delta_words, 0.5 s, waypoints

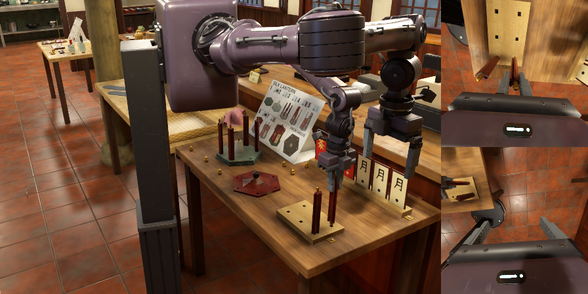R 363 428 833, 0 100 0, 45 0 -89, 110. L 334 657 1122, 0 100 0, 88 0 47, 19. Base. Camera 826, -1 41 91, 100 4 0

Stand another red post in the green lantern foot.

R right 0 L left 73 up 15 away 164 cw 26 close 10 B500500500
